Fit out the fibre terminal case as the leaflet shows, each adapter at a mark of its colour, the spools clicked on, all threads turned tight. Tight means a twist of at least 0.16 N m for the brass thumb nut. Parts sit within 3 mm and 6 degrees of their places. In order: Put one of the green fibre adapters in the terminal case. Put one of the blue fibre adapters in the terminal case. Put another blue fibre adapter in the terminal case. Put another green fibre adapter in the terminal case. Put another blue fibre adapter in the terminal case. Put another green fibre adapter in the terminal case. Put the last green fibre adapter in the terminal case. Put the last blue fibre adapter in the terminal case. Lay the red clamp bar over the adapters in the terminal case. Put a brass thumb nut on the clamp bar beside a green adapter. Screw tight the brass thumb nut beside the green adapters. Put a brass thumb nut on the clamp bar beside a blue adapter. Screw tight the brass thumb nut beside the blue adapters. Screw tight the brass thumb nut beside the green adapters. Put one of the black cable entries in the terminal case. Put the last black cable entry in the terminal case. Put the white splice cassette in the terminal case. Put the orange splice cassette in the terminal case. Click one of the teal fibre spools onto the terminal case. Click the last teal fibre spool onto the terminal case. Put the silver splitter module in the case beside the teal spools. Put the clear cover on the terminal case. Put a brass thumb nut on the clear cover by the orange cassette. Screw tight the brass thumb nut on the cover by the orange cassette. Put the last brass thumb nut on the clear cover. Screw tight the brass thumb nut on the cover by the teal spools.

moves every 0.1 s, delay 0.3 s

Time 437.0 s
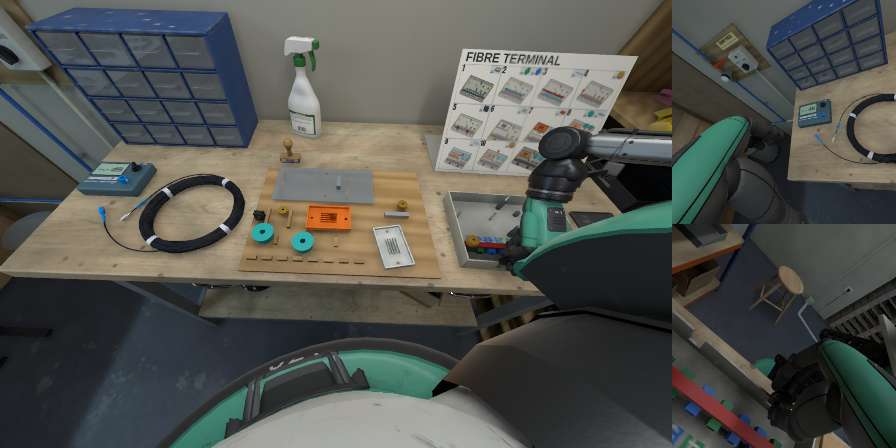C555 R590601301494600501505501400016t515531624i524560625m506563625r490542557l478542552e622514260 L382515278500600500548500412096t515512623i521394624m504394625r487393622l472396602e375524198 E482552

R500500500500500499500t500504499m500497499r500500502l500500501
Rt500503499i499500500r500499502l500500502
Rm500498499r500499503l500499502
R500501500t500502499r500499503l501499503
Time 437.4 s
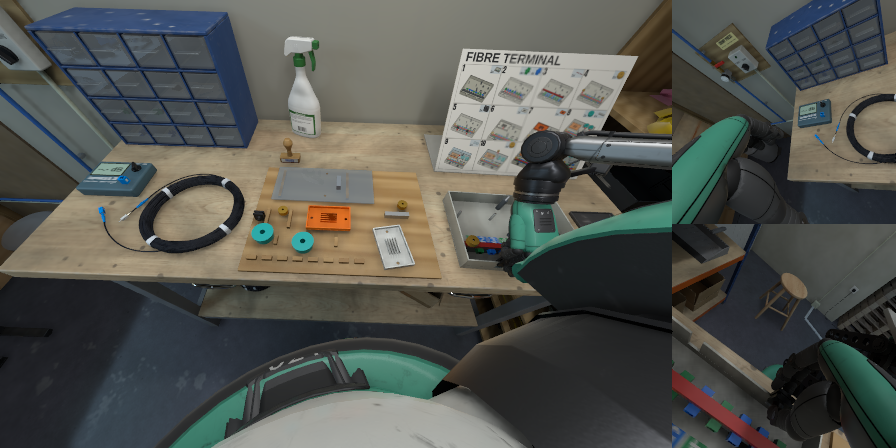C555 R590602301502600500505500400016t515530625i524560625m507563625r490542558l479541553e622517264 L382515278500600500548500412096t515512623i521394624m504394625r487393622l472396602e375524198 E482552

R500505500
R500507500t500504499r500500502
R500508500t500507499i500498500m499496499r500500501
R500506500t500509498i500497499m499495498r500501498l500501498
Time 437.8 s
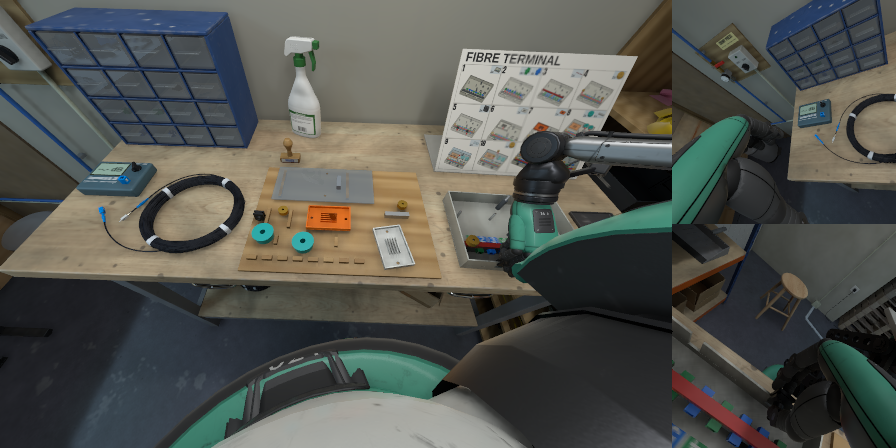C555 R590602301502600500505500400017t515530624i523561625m507563625r490541561l479540556e622517264 L382515278500600500548500412096t515512623i521394624m504394625r487393622l472396602e375524198 E482552

R500505500i500496499
R500503499t500504499i500498499m500498499r500500499l500500499
Rt500499500i500501500m501500500r500499502l500500501
Rt500499500i500502500m501501500r500500502
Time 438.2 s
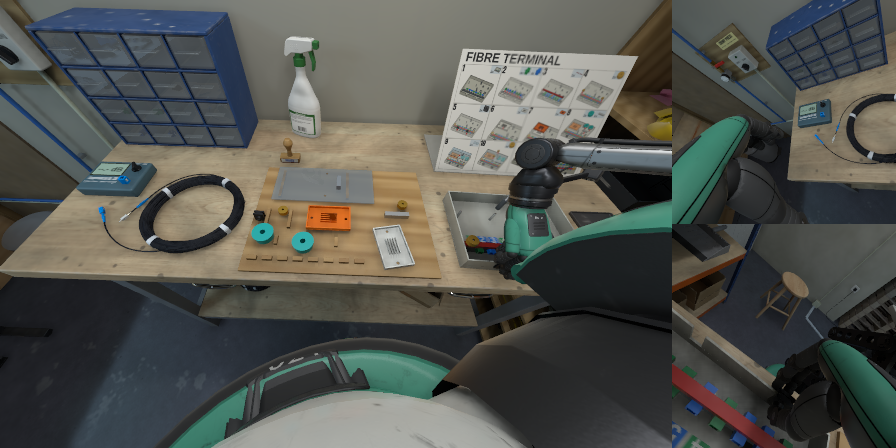C555 R590605302502600500505500400016t515531624i523560625m506563625r490541562l479540556e622518265 L382515278500600500548500412096t515512623i521394624m504394625r487393622l472396602e375524198 E482552

Rt500498500i500503500m500502500r500500501l500500501
Rt500498500i500503500m500503500
Rt500497500i500504500m500504500
R500500500t500496500i500507500m500505500r500500502l501500501
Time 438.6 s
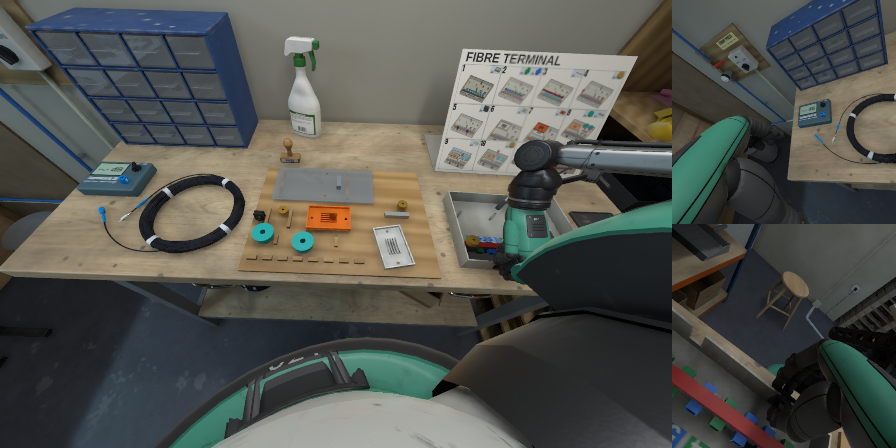C555 R590606301502600500505500400018t515529625i523561625m507563625r490541562l478540556e622518265 L382515278500600500548500412096t515512623i521394624m504394625r487393622l472396602e375524198 E482552

Rl500500502
Rr500500502
Rr500500502
Rl501500501
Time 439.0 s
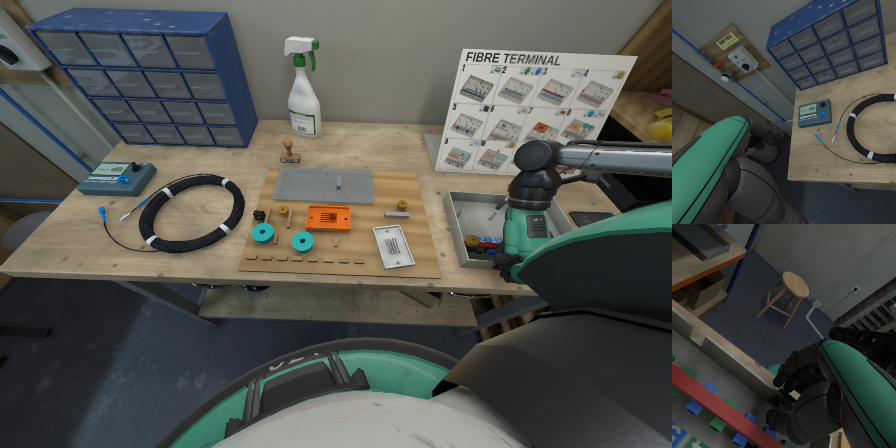C555 R590606301502600500505500400025t515526625i523565625m507567625r490541562l478540556e622518265 L382515278500600500548500412096t515512623i521394624m504394625r487393622l472396602e375524198 E482552

R500499501r500499501
R500497501t500498500i500502500m500502500r500499501
R500495501l500499501
R500492500t500497500i500503500m500503500
R500490500
R497485503500503500500t500501500i500499500m500499500
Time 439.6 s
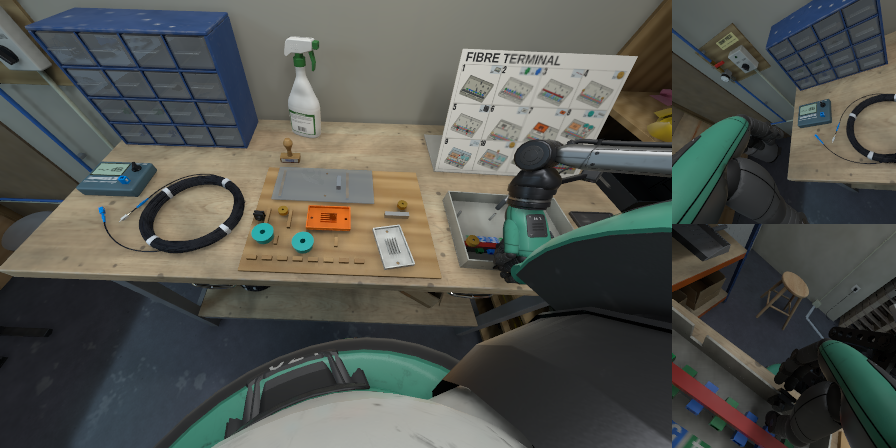C555 R590605302502600500505500400031t515524625i523570625m506570625r490540566l479540559e622518265 L382515278500600500548500412096t515512623i521394624m504394625r487393622l472396602e375524198 E482552

R491480509500507500500t500501500
R485480516500512500500
R479487521499517500500
R476494524499520500500
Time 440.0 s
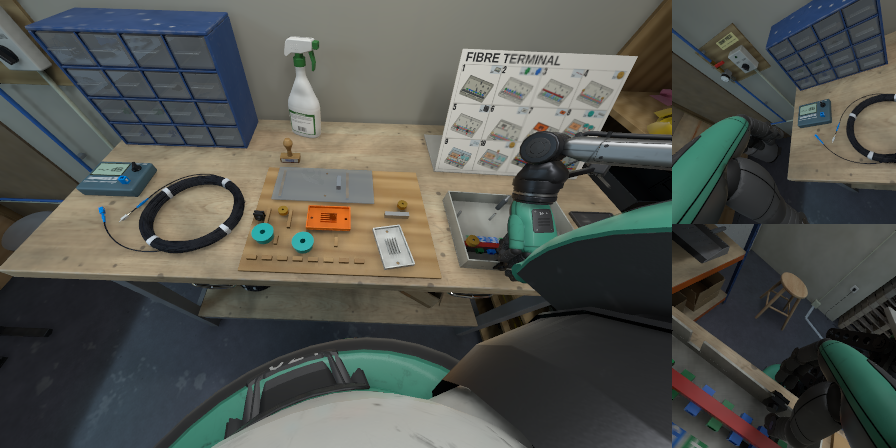C555 R590602302502600500505500400036t515521625i524572625m506573625r490540566l478539559e622517264 L382515278500600500548500412096t515512623i521394624m504394625r487393622l472396602e375524198 E482552

R475498525500520500500
R475499525501520500500
R475500525500520500500
R475500525500520500500
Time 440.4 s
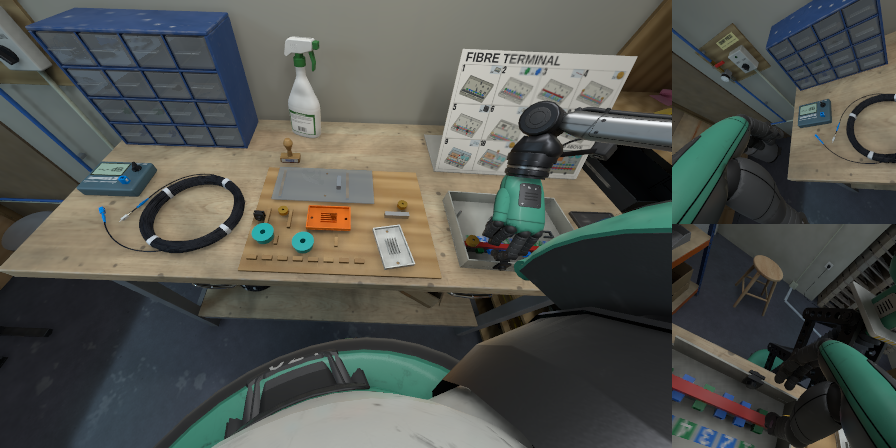C555 R583595308502600499485500401033t515522625i523570625m506571625r490540566l478539559e622522269 L382515278500600500548500412096t515512623i521394624m504394625r487393622l472396602e375524198 E482552

R475500525501520500500
R475499524501520501500
R475500524501520501500
R475500525501520500500
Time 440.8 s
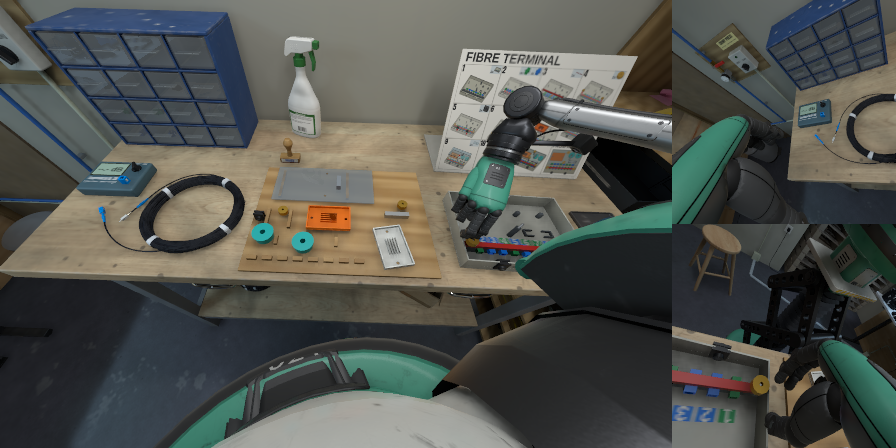C555 R571595320502600498454499411033t515522625i523570625m506571625r490540566l478539559e619530276 L382515278500600500548500412096t515512623i521394624m504394625r487393622l472396602e375524198 E482552

R475500525501520500500
R475500524500520500500
R476500524500520500500
R475500523501521500500
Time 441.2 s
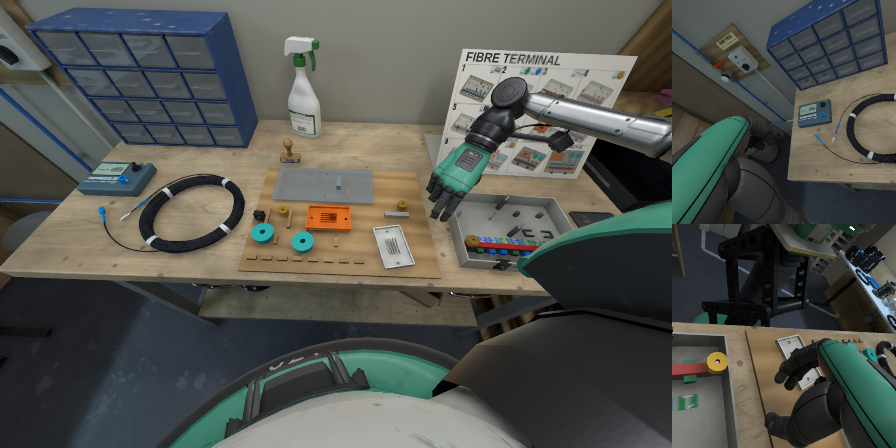C555 R560595330501600499431500428033t515522625i523570625m506571625r490540566l478539559e616535282 L382515278500600500548500412096t515512623i521394624m504394625r487393622l472396602e375524198 E482552

R474499521501521500500
R474499519501520500500
R474500517501520500500
R473500515501520500500e495501507
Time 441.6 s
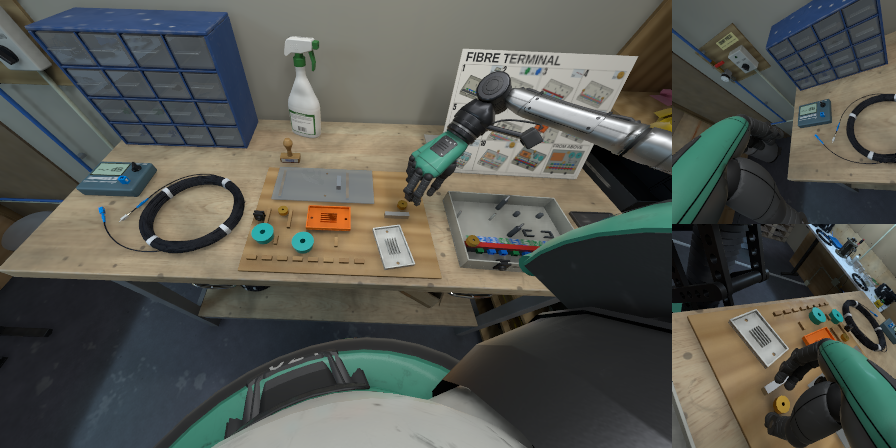C555 R549595340501600498413500451033t515522625i523570625m506571625r490540566l478539559e613540287 L382515278500600500548500412096t515512623i521394624m504394625r487393622l472396602e375524198 E482552

R472500513501520500500
R472499510501520500500
R472500507501520500500
R471500505501520500500
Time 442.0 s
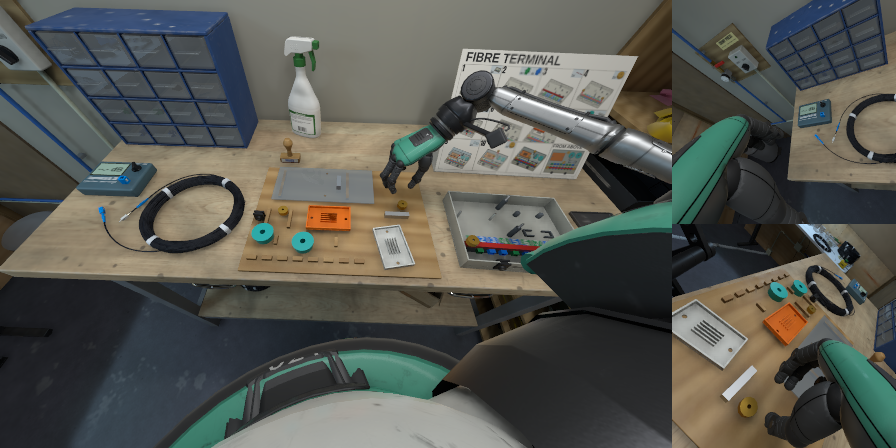C555 R539595346501600498403500475033t515522625i523570625m506571625r490540566l478539559e610542290 L382515278500600500548500412096t515512623i521394624m504394625r487393622l472396602e375524198 E482552

R470500503501520501500
R470500501501520500500
R469500498501520500500
R468500496501520500500
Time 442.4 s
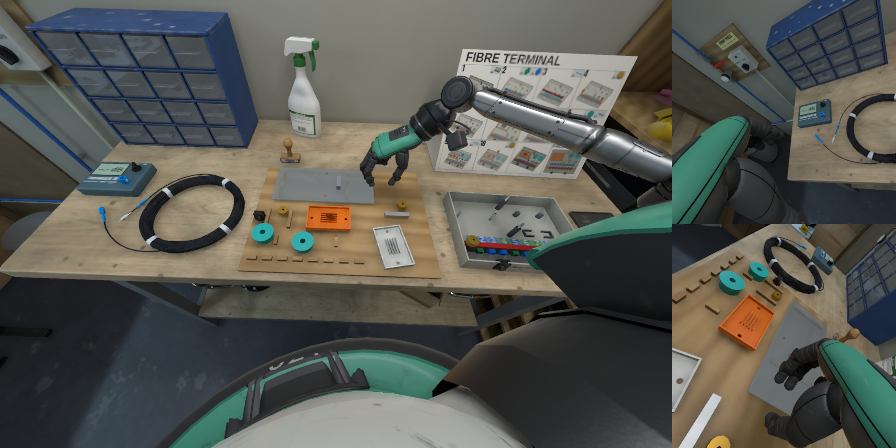C555 R526595350500600498400501508033t515522625i523570625m506571625r490540566l478539559e608544293 L382515278500600500548500412096t515512623i521394624m504394625r487393622l472396602e375524198 E482552

R468500494500520500500
R468500492500520500500
R467499490500520500500
R467500489500520500500
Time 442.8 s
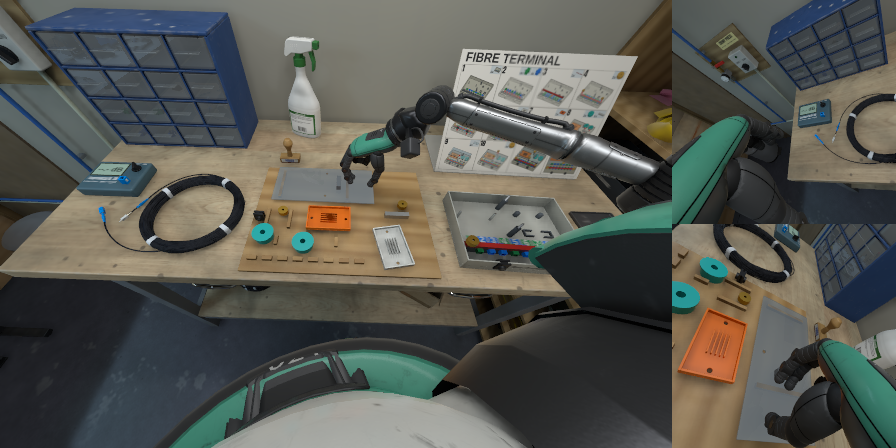C555 R513595350500600499407500536033t515522625i523570625m506571625r490540566l478539559e605546295 L382515278500600500548500412096t515512623i521394624m504394625r487393622l472396602e375524198 E482552

R467500489500520500500
R467500489500520499500
R466499488500520499500
R466500488500520500500e463513518
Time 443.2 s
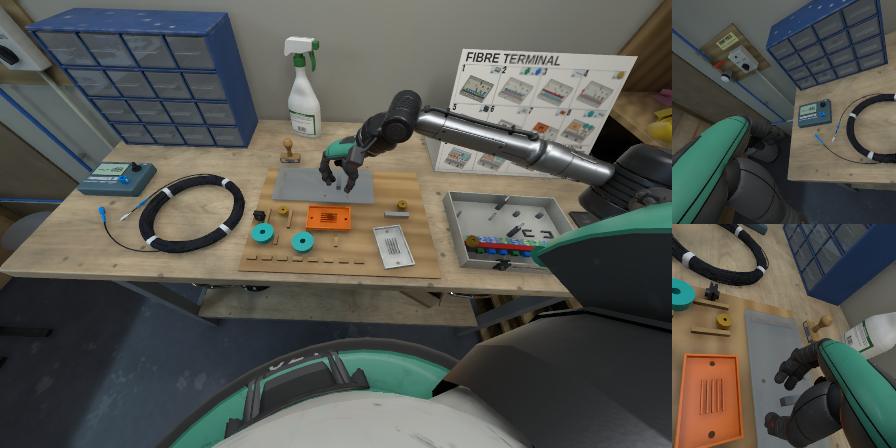C555 R499595346500600499421500561033t515522625i523570625m506571625r490540566l478539559e598551301 L382515278500600500548500412096t515512623i521394624m504394625r487393622l472396602e375524198 E482552

R467500489501520500500
R467500489501520499500
R467500489500520499500
R466500489500520500500
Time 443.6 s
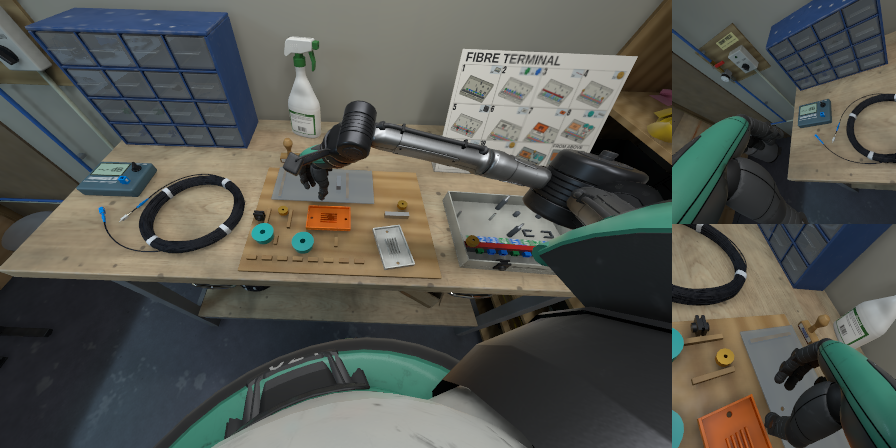C555 R485595341500600499442500582033t515522625i523570625m506571625r490540566l478539559e584557307 L382515278500600500548500412096t515512623i521394624m504394625r487393622l472396602e375524198 E482552

R467500489500520500500
R467501489500520499500
R467502489500520499500e447503500
R469507489500519499500
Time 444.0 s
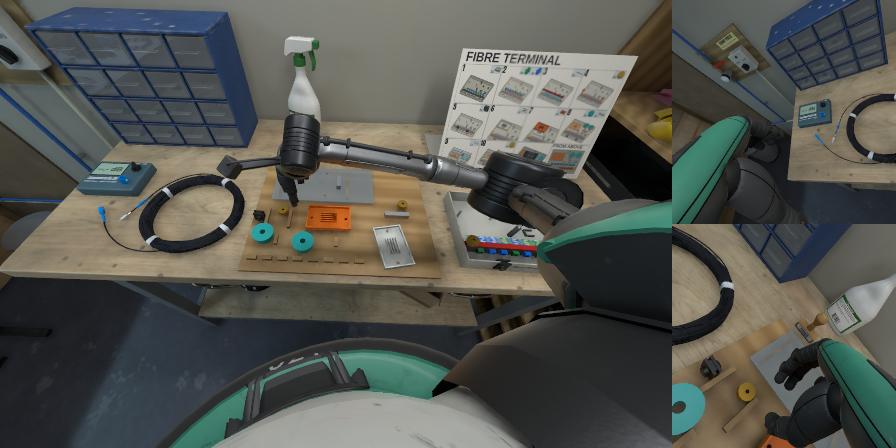C555 R472595337499600500468500595033t515522625i523570625m506571625r490540566l478539559e565562312 L382515278500600500548500412096t515512623i521394624m504394625r487393622l472396602e375524198 E482552

R474512491501516500500
R483514494501510500500
R493507498
R499502499500501500500
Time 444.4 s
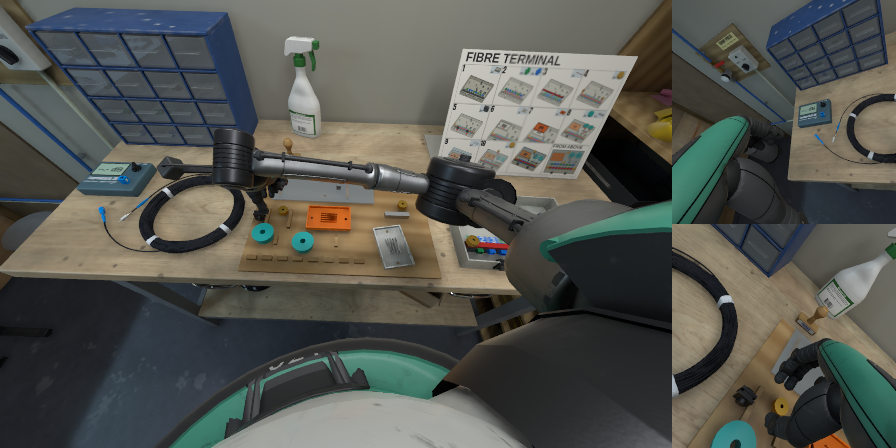C555 R458596332500600500496500600033t515522625i523570625m506571625r490540566l478539559e544565312 L382515278500600500548500412096t515512623i521394624m504394625r487393622l472396602e375524198 E482552

hold
hold
R498505502500502500500
R496511503500503500500
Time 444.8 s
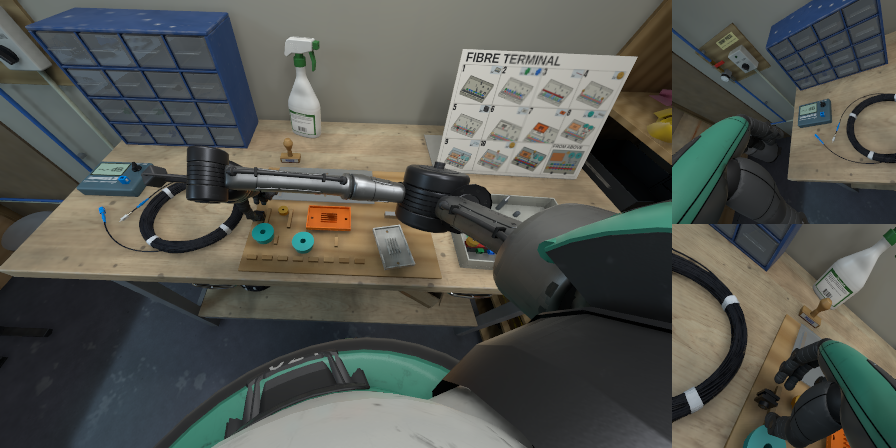C555 R454600330500600500506500600033t515522625i523570625m506571625r490540566l478539559e537566310 L382515278500600500548500412096t515512623i521394624m504394625r487393622l472396602e375524198 E482552

R497513502
R499511500
R500509500
R501508500
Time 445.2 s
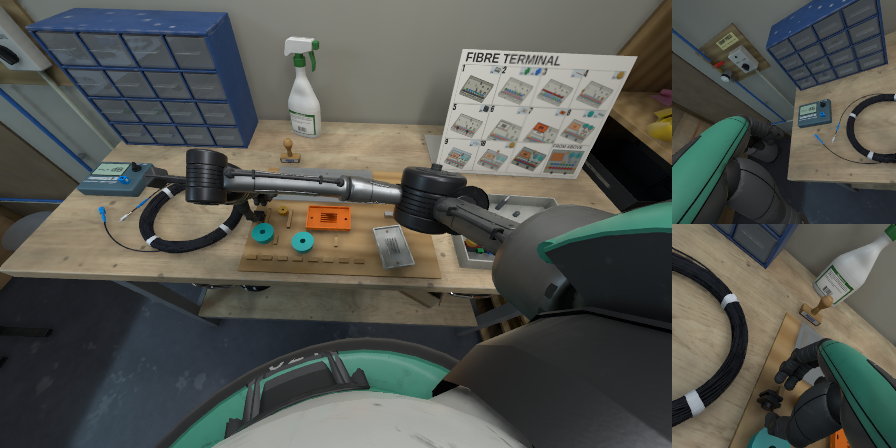C555 R453602331500600500508500600033t515522625i523570625m506571625r490540566l478539559e536567309 L382515278500600500548500412096t515512623i521394624m504394625r487393622l472396602e375524198 E482552

R501505500
hold
hold
Rt500503500i500499500m500498500
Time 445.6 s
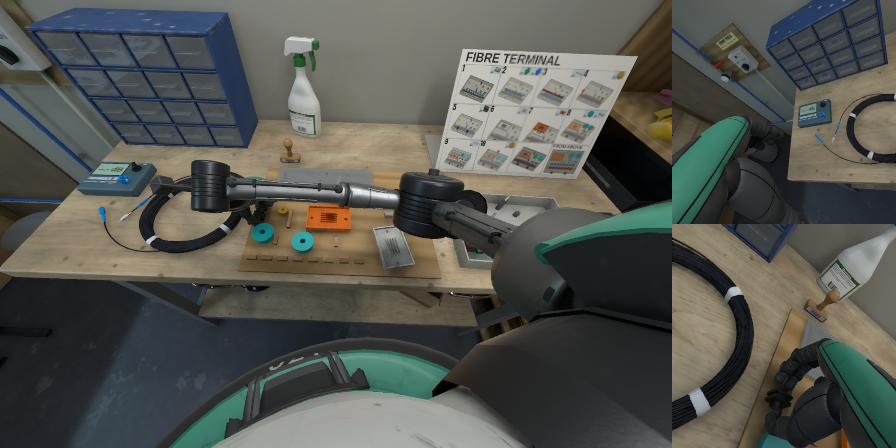C555 R453607331500600500509500600033t515522625i523570625m506571625r490540566l478539559e536569308 L382515278500600500548500412096t515512623i521394624m504394625r487393622l472396602e375524198 E482552

Rt500505500i500493500m500495500
Rt500505500i500497500
Rt500505500i500496500m500495500
Rt500505500i500496500m500495500
Ri500496500
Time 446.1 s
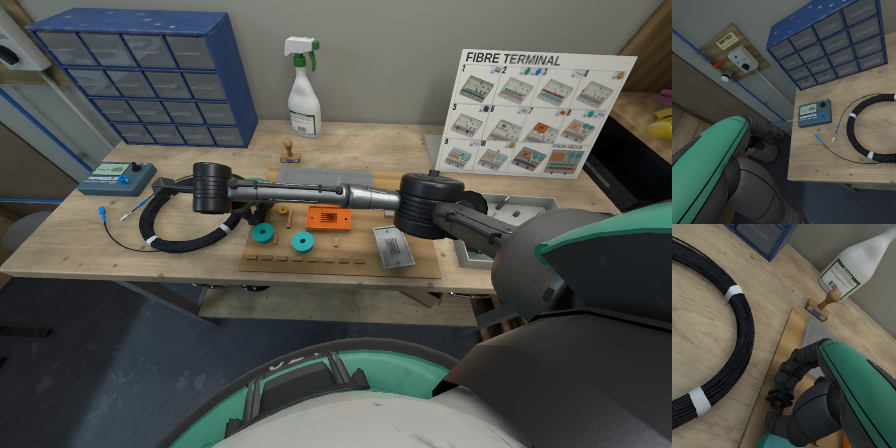C555 R453607331500600500508500600029t515525625i524569625m507569625r490540566l478539559e536569308 L382515278500600500548500412096t515512623i521394624m504394625r487393622l472396602e375524198 E482552

Rt500504499i500499500m499498499
Rt501512496i499497499m499495498r500500498l501500498
R500499500t501517494i499494498m499493497r500500497
R500495500t501514495i499494498l501501497
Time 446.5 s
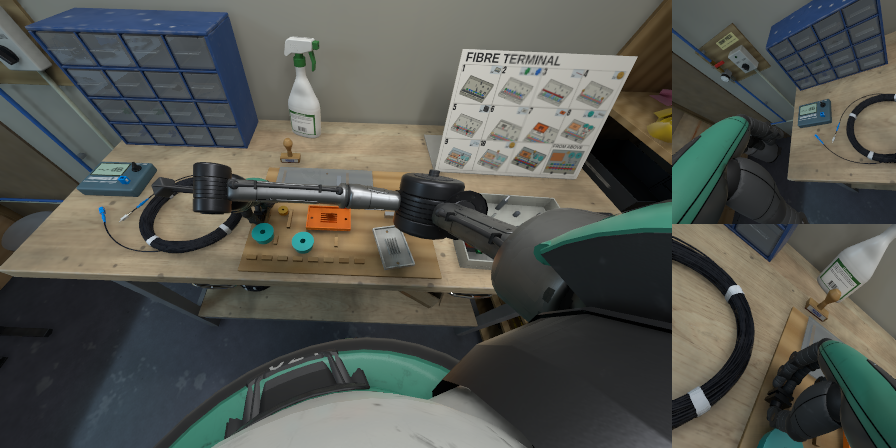C555 R453607331500600500508500600019t515529625i524564625m507564625r490540566l478539559e536569308 L382515278500600500548500412096t515512623i521394624m504394625r487393622l472396602e375524198 E482552

R500489500t500512497i499493498m500492497r500500497
R500486500m500491497r500500497l501500498
R500487500t499511497r500500497l500500498
R500492500t499511497i499495499m500492497r500500497l500500498
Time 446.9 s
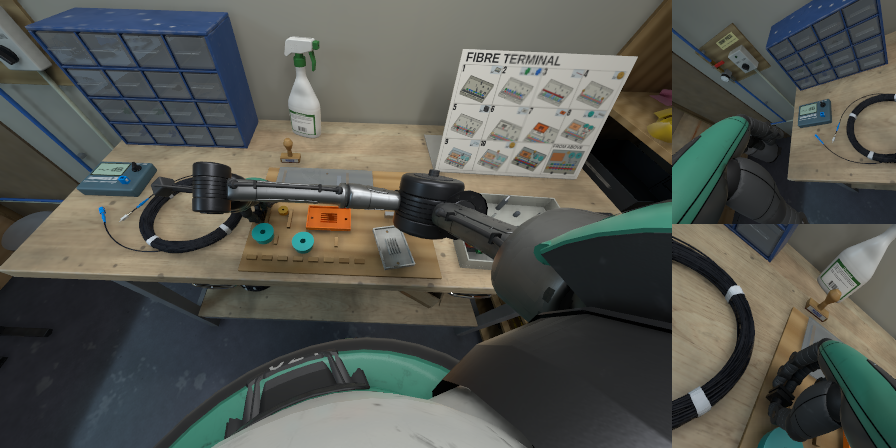C555 R453606331500600500508500600015t516533623i524563625m506564625r490540564l479539557e536569308 L382515278500600500548500412096t515512623i521394624m504394625r487393622l472396602e375524198 E482552

R500496500t499510497i499496499m500494498r500500497l500500498
Rt499508497i500497499l500501498
Rt499507498i500498499m500495498r500501498l500501498
R502499500t499506498r500501498l500501498
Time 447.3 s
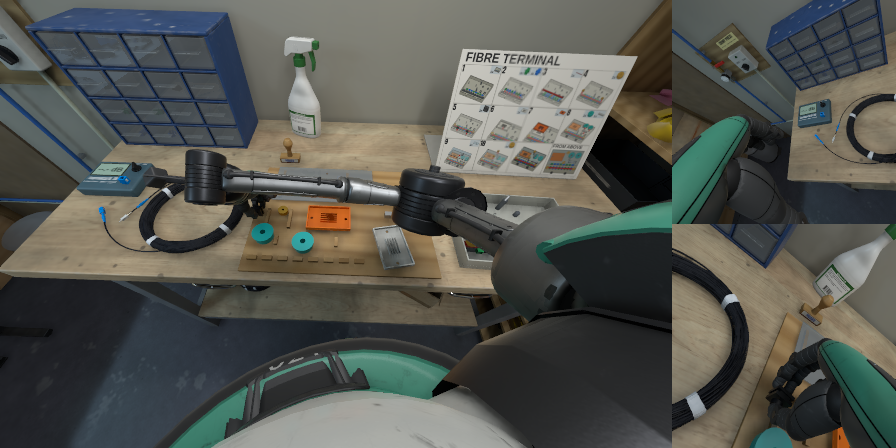C555 R453602331500600500509500600015t516532624i523562625m506563625r490540561l479540555e536567309 L382515278500600500548500412096t515512623i521394624m504394625r487393622l472396602e375524198 E482552

R513495501500498499500e513496505
R526490503499495498500t499508498r499501499l500501499e526494508
R540488505499493497500t499510497i499497499e540494508
R549488505499491497500m500494497r499501499e549495506
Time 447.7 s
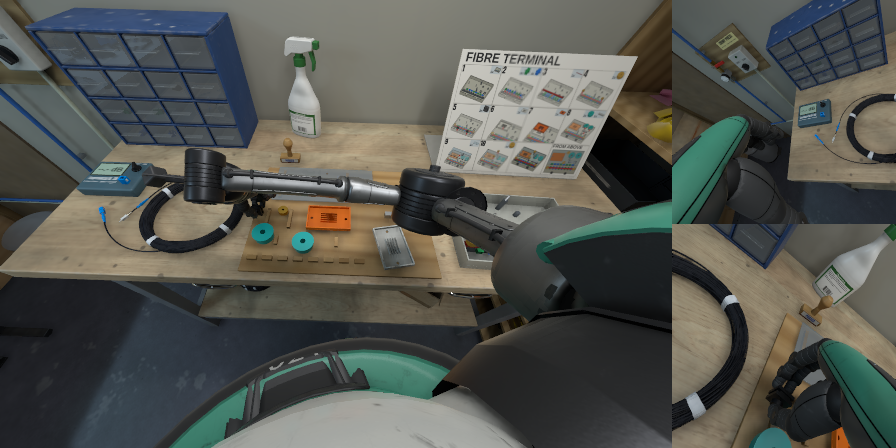C555 R453601331500600500509500600016t516532624i524563625m506563625r490541558l479541552e536567309 L382515278500600500548500412096t515512623i521394624m504394625r487393622l472396602e375524198 E482552

R553489505500490496500t499512497i499496499m500493497r500502499e555493503
R553489505500490496500t499513496i499495499m500492497e555490499
R553489506500490496500t500515495i499494498m500491496e556487495
R553489506499491496500e556485491
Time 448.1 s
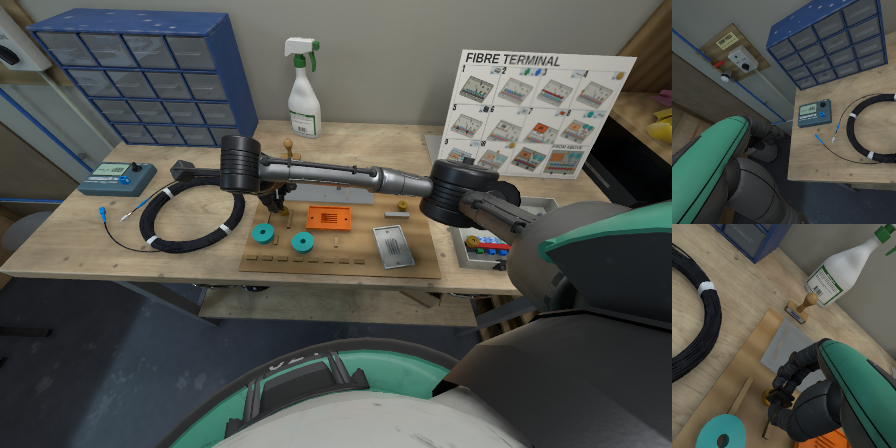C555 R468597333503600500499500600016t515532624i524562624m506563625r490541557l478542551e551565312 L382515278500600500548500412096t515512623i521394624m504394625r487393622l472396602e375524198 E482552

R551490505499491496500t500514496m499491497
R547490505500491496500t499512497i499496499m499492497
R539492504500492497500t499508498i500497500m499494498
R529493503500495498500i500498500
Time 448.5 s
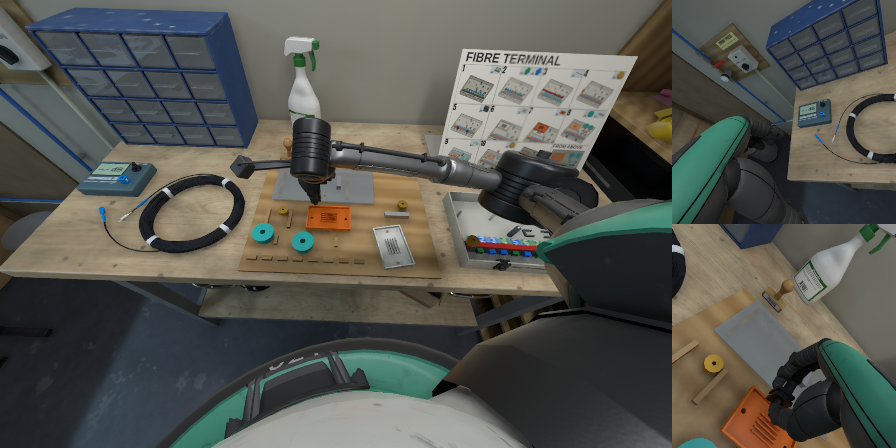C555 R487593335508600501486500599015t515533624i523562624m507563625r490543556l478542551e574560311 L382515278500600500548500412096t515512623i521394624m504394625r487393622l472396602e375524198 E482552

R516496501
R505499501500499499500t499507498
Rt499506498i499499499m501495498
Rt498505498
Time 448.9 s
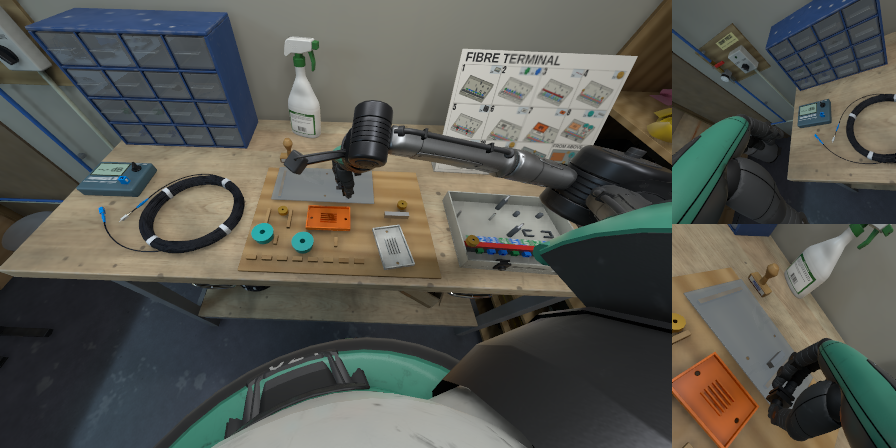C555 R506589338513599503474501597016t515532624i524562625m506563625r490543556l478542551e592554304 L382515278500600500548500412096t515512623i521394624m504394625r487393622l472396602e375524198 E482552

Rr500500501
Rt499507498l500499501
Rt500511498i500497500m499494498 B500500497
Rt501512497m499493498 B500499487
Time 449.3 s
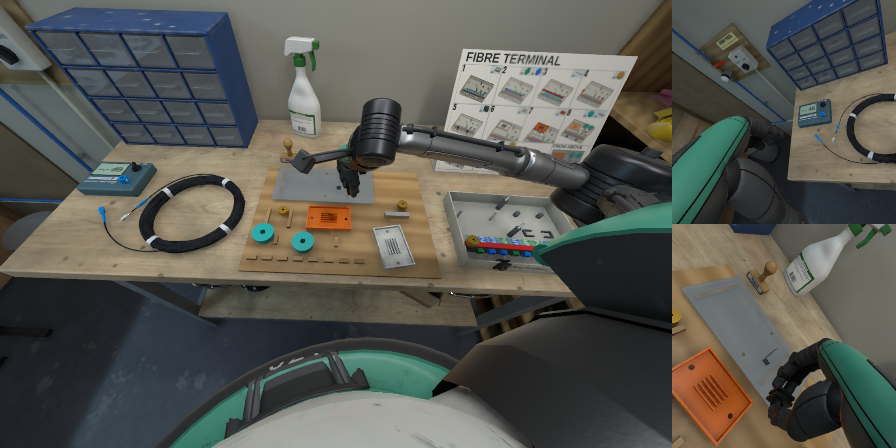C555 R508589338513599503473501596016t515532624i524562625m506563625r490543556l478542551e593553304 L382515278500600500548500412096t515512623i521394624m504394625r487393622l472396602e375524198 E482552

Rm499493497r500500499l500501499 B500498472
Rt501510497m500492497 B499497456
Rt500507498m500494497 B499497444
Rt500505499i500499500m500494498l501500500 B499497434
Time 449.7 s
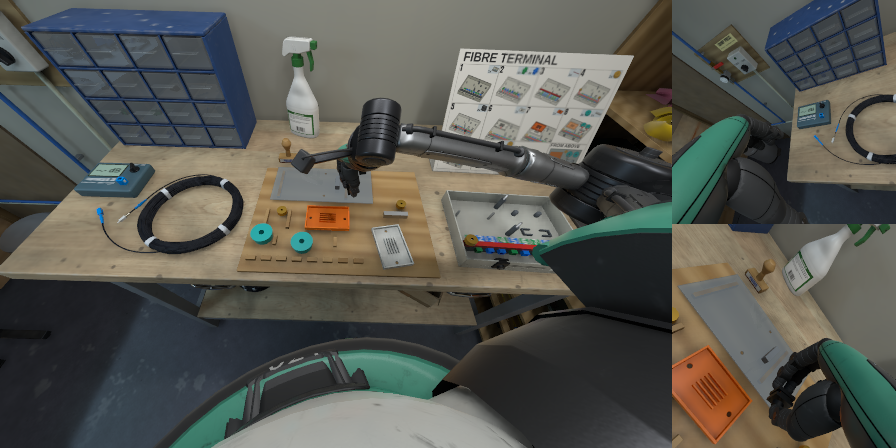C555 R508589338513599503473501596015t514532624i523562625m506564625r490543557l478541552e593553304 L382515278500600500548500412096t515512623i521394624m504394625r487393622l472396602e375524198 E482552

Rt499504499i500501500m500495498 B499496428
Rr500500501l501499501 B499496425
Rt500504499m500496499r500499502l501499502 B499496426
B499496430
